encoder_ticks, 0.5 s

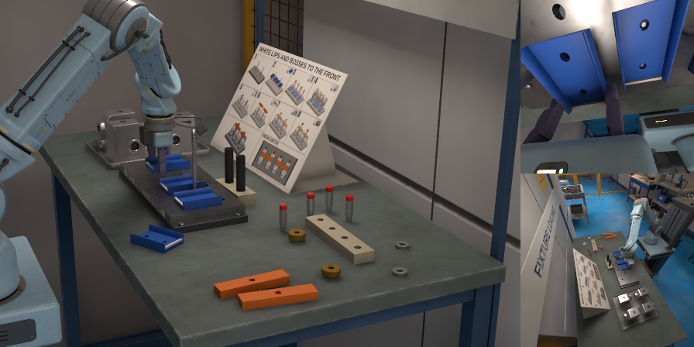R joints -9 43 38 98 -49 60 -135, 500 297 73, -1 -1 -100, 1 -100 1, 58. Torso joints 522. Base. Camera -53 -1456 707, 39 86 -33, 91 -41 0
1941,2542,2478,3160,1486,2731,508,58,522,0,0,2048

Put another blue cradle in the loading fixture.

1938,2552,2473,3153,1482,2724,511,49,522,0,0,2048
